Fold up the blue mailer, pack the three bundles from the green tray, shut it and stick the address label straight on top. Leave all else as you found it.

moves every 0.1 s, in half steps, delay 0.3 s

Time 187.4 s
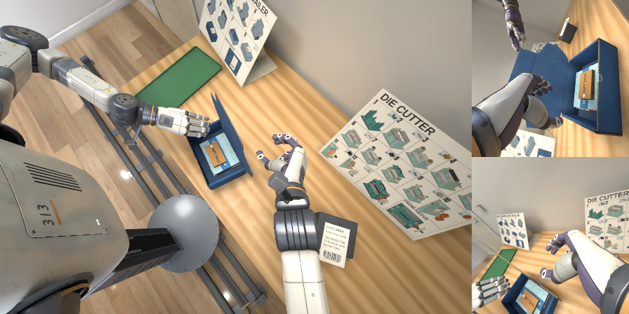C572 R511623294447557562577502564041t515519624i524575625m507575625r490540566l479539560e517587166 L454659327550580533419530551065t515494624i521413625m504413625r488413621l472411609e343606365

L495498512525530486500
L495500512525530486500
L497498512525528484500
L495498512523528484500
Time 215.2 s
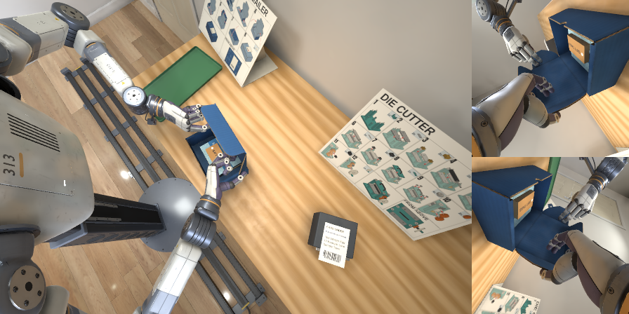C572 R489656291580531552446500584046t515518624i524578625m506578625r490540566l478539560e424642176 L463656337585531542456500590045t515482624i524422626m506422625r490460566l479461559e358615397

R493500509t504536485i498481495m499483494r500500497 L503500488t504463485i498518495m499517494r500500497
R493500509500502500500t503526488i499488497r500500497l501500497 L503500488t503472487i499513496m500512495r500500497l501499497
R493500509500502500500t501518492i499488497m499489497r500500497 L505500488500498498500t501484493i500510498m500509498
R493500509t500511496i499489497r500500497l500500498 L505500489t500492498i500509498r500500497l500500498
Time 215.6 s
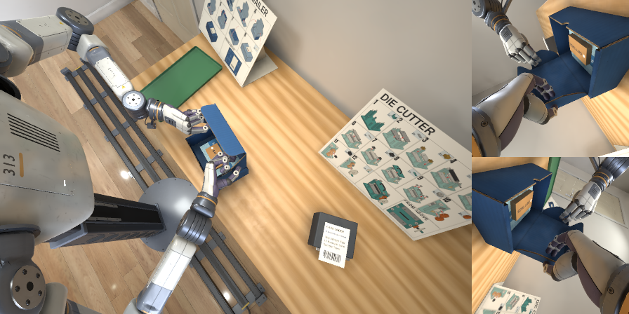C572 R487656292582531549449500586012t517539620i522565623m506565622r490540564l479539557e419645179 L463656335583531545452500588011t517462620i522436623m506435622r491460563l479461557e360618396

R495500509t501515493i499486496m500489497r500500497l500500498 L505500489t501487494i499512496m500509498r499500497l500500498
R495500509500502500500t502519489i499486494m500489495l500500498 L505500491t502482491i498513495m500509496l500500498
R495500511t501518490i499487495m500491496r500501497l500501498 L505500491t501484491i498511496m500507497r500499497l500499498
R495500511t501518491i498486495m500489496l500501498 L505500489500500500500t501484493i498513496m499509497r500499498l500499498
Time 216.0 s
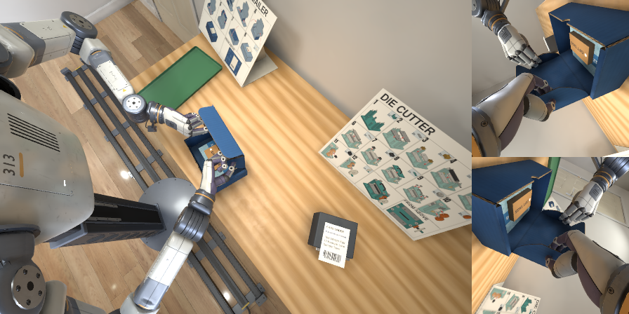C572 R486656294582531548450500586000t518548618i522560623m505559621r491540560l479539555e416647182 L464656333583531546451500587000t518454618i523441623m506442621r491460560l479460554e361620394

Rt500513495i499489497m500492498 Lt500489495i499510497m500506498
R496500502t499508497i499493498m500495498 Lt500493498i500506498m500503499
R495496492t500503499i500498499m500499499 L492494499t500497499i500501499m500500499l500500501
R492492483t500502499i500500499m500500499r500500501l500500501 L482490502t500499499i500499499m500499499r500500501
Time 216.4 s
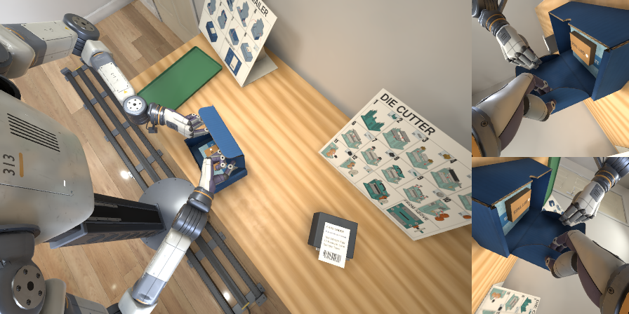C572 R486656295583531547451500587000t518547618i522559624m506557622r491541557l479540552e414648185 L465656332583530547450500587000t518455619i522442624m506444622r490459557l479459552e363621393

R492486477t500500499i500502499m500502499 L474486506t500501499i500497499m500497499
R494486474t500501499i500500499m500500499 L474484506500500500500t500499499i499500500m500500499
R498486474500500502500t500499499i500502500m500501499e505482469 L477484510498500500500t500500499i500498500m500498500
R502488474500502504500t499491501i500507501m500507500r500500501l500499501 L479488514496498500500t499509501i500493501m500493501r500500501l500501501
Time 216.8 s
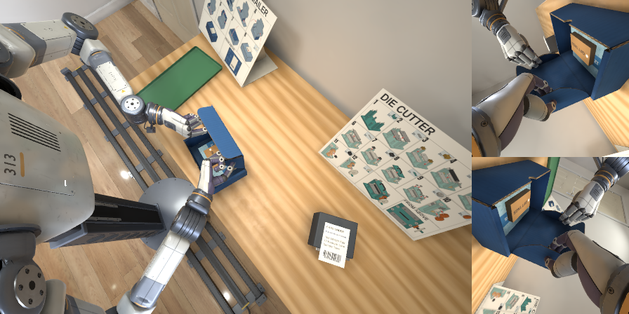C572 R485655293583531547451500587000t518545619i523560624m506558623r491541557l479540552e413647183 L462655332583531547451500587000t518456619i522440623m506442622r490459557l478459552e362621394

R504488480505504516500t497480504i501511502m500514502r500500503l500500503 L483488516484496503500t497519503i501491501m500488502r500502503l501502503
R505488484510506527500t497479504i501507501m500511502r500500504l500500503 L487490513472494505500t497521505m500490503r500501506
R509488485513508533500t497480504i501507501m500509502l500500502 L491490515465492507500t498517504i501492501m500491502l501502503
R511490485515508535500t499491502l500500502 L493492517463492507500i501493501m500494501l500500502
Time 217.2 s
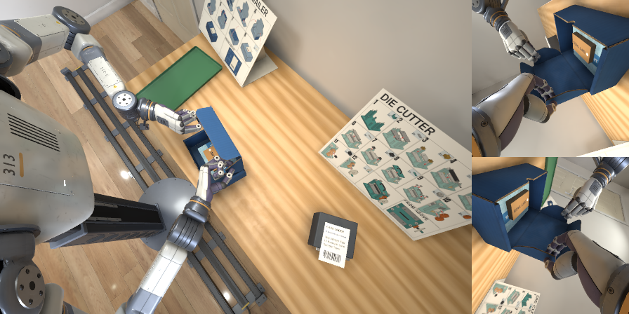C572 R484652287582534547452497587015t518536620i523566624m506565623r491541559l478539554e413644177 L457652335582533546450504586015t517465620i522434624m506435623r490460559l478460554e356616396

R513492485515508537500t500494501i500507500m501505501r499500502e506498497 L494492519461492508500t500506501i501493501m500494501r500500502l500500502
R513494485513508535500t500497500m501504500l500500502e508498497 L494492519462492505500r500500502
R515492485513508535500t500496500i500506500m500505500r500500502 L494490521462492505500t500505500i500495500m500495500l500500502
R515492487513508535500t500495500i500505500m500505500r500500502l500500502 L494492521462492505500t500504500i500496500m500496500r500499501
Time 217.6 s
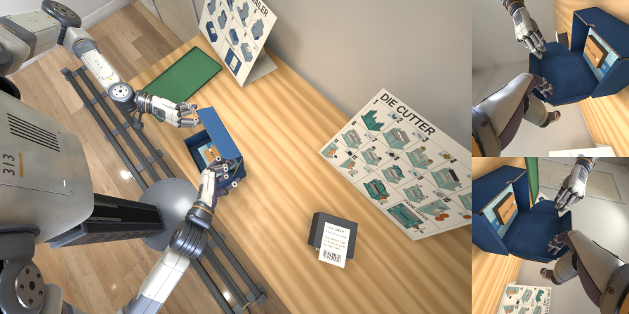C572 R486650285575547547458479588040t515519624i524573625m506574625r491541562l478540556e413644177 L456651337578547541445520581039t515481624i523426625m506426625r490460564l479462557e352613398

R515492487515508535500t500495500i500505500m500505500r500500502 L496492520463492507500t500505500i500495500m500495500r500499501
R515492485513508535500t500495500i500505500m500505500r500500502l501500501 L496494520465492507500t500505500i500496500m500495500l500499501e485476507
R515492485513508535500t500496500m500504500 L496492520464492505500t500505500i500495500m500495500e485474507
R515492487513508535500t500495500i500505500m500505500l501499501 L498492518462492505500t500505500i500495500m500495500e482478506
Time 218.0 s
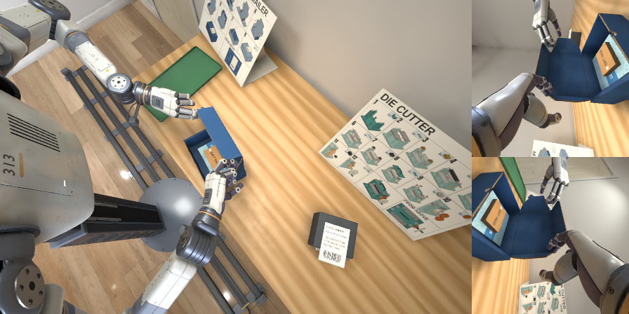C572 R488649282565560548470462588051t515514624i524580625m506580625r490540565l478540558e415644177 L454649341574559531440538570050t515486624i524421625m506421625r490460565l478462559e347609399

R515494491515508535500t500496500 L500494518463492507500t500504500i500496500m500496500
R515494493515510535500t500496500i500504500m500504500 L502494518463492507500t500504500i500496500m500496500
R520494496513508535500t500497500 L506494522462492505500
R526492500513508535500 L514492523462492505500
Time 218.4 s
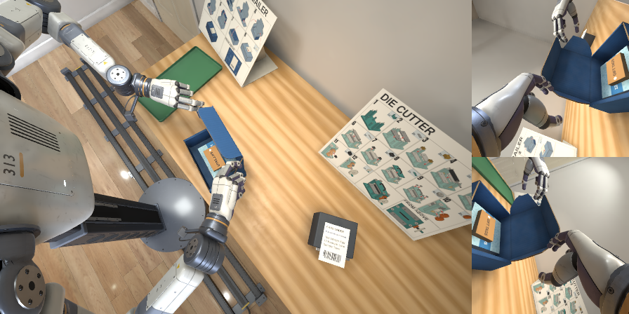C572 R490648279551569551486449585061t515509624i524585625m506585625r490540566l479539559e416644178 L454648344570569519435552555061t515491625i524415625m506415625r490460566l478461559e344604400

R533492509513508535500 L526492522463492507500
R538492521513508537500 L536492521463492507500
R541494526513508535500 L544492520462490505500
R539496527513508533500 L544494520464492505500
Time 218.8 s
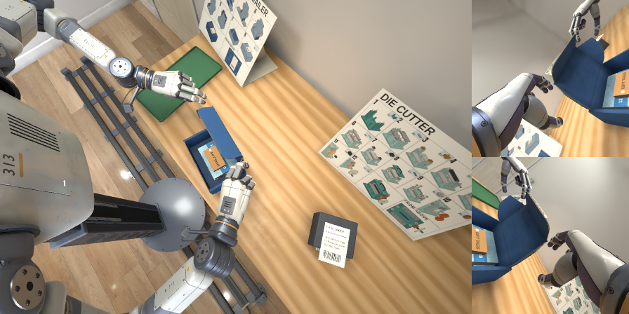C572 R494647279537575555505439579067t515506624i524588625m506588625r490540566l479539560e418645180 L455647348566575503429561537067t515494625i524412625m506412625r490460566l478461559e341602401

R526498518510506521500 L529496513476494504500
R511498507
hold
hold
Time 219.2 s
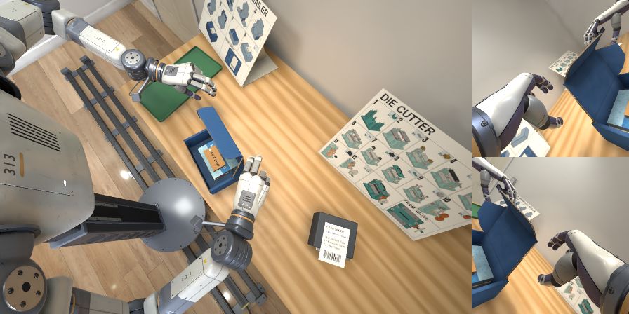C572 R502646284521577561525436572068t515506624i524588625m506588625r490540566l479539560e427649189 L464646351563577487425564516067t515494625i524412625m506412625r490460566l478461559e345605400

hold
hold
hold
R500502500 L500502500
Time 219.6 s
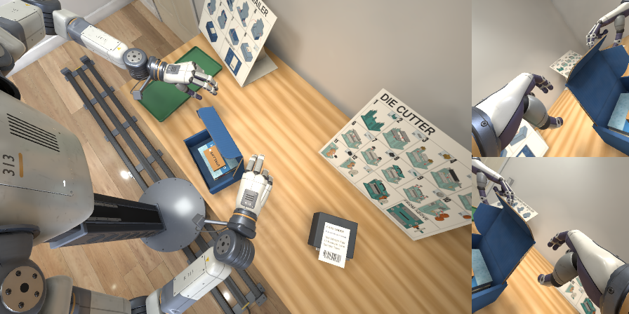C572 R502646284521576561525435572068t515506624i524588625m506588625r490540566l479539560e427649189 L464646351563577487425564515067t515494625i524412625m506412625r490460566l478461559e345605400

hold
hold
hold
R481500510 L504500476500502498500
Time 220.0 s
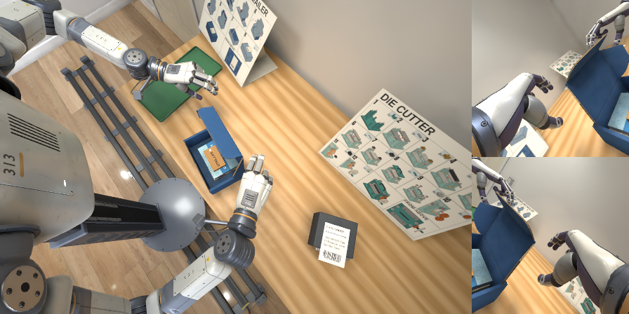C572 R502646284521576561525435572068t515506624i524588625m506588625r490540566l479539560e427649189 L464646351563577487425564515067t515494625i524412625m506412625r490460566l478461559e345606400

R460500520502500500500 L506500451500504498500
R446500529 L506498435500504496500
R451500531502500498500 L504500437500504498500
R453502536 L508504437e535530491
R459504536502500500500 L511506443e537530489
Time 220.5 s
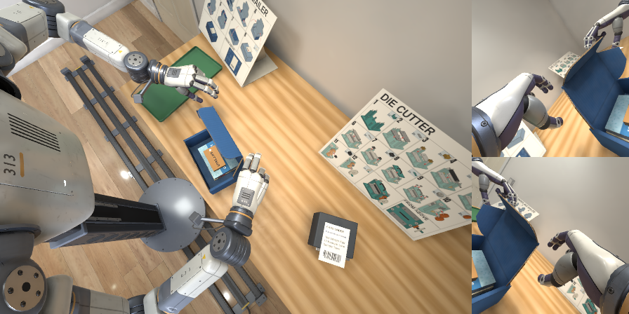C572 R498646286521576561525435572068t515506624i524588625m506588625r490540566l479539560e424649190 L464646347563576486426565516067t515494625i524412625m506412625r490460566l478461559e347608399

R468510527504498500500 L506510455500502498500e521530486
R477516510506494499500 L497516472497506494500e496528482
R475520494512486497500 L484516481495514486500
R470518485518480496500t501501500 L472514484492520481500
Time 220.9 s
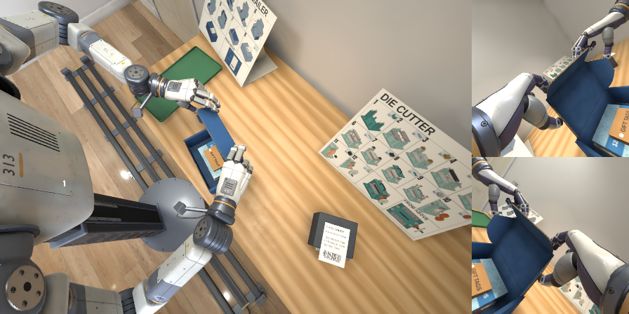C572 R489646293522575562524434571068t514505624i524588625m506588625r490540566l479539560e417652194 L466646335564575485427566517068t514495624i524412625m506412625r490460566l478461559e353614397

R472518480520476496500t502501500 L468514485492524479500
R476518484518476496500i500498501 L473518486495524484500t502499500
R481518486516476497500t502501501i500497501 L475524494495524488500t502498500
R485514489512480499500t502501501 L482518498495518490500i500501500
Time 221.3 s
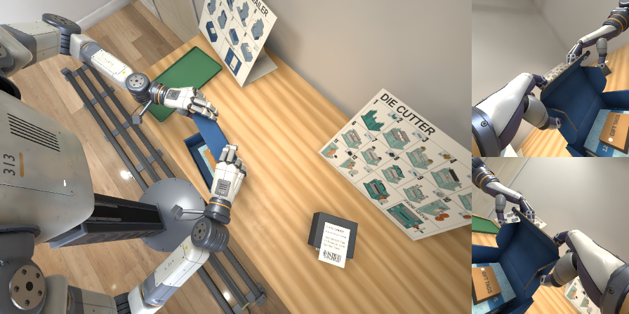C572 R483649293516569571516427567069t514505624i524590625m506588625r490540566l479539560e414649188 L463649329569568476436573522068t514495624i524412625m506412625r490460566l478461559e343625387

Ri500496500 Lt502498500
Rt502502500i500499500m500499500 L498502500
R500502502t501508500i500497500m500496500r500500499l500501499 Lt502498500i499504500
Rt501507500r500500498l500500498
